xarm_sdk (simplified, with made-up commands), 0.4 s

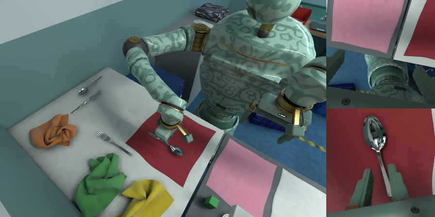R 529 -115 851, 0 0 -100, 100 -2 0, 25. L 394 143 1002, 0 0 -100, -2 -100 0, 110. Base. Camera 773 7 1405, -51 -32 -79, -57 82 4
right.set_servo_cartesian([528.8, -115.2, 851.2, -179.8, 0.0, 88.6])
right.set_gripper_position(190)
left.set_servo_cartesian([393.8, 142.9, 1002.2, -179.8, 0.2, -1.0])
left.set_gripper_position(850)
base.move(0.0, 0.0, 0.0)

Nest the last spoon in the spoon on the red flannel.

right.set_servo_cartesian([527.5, -151.9, 858.9, -179.7, 0.0, 83.9])
left.set_servo_cartesian([393.5, 142.9, 1002.4, -179.8, 0.1, -1.0])
base.move(0.1, -0.1, 0.0)
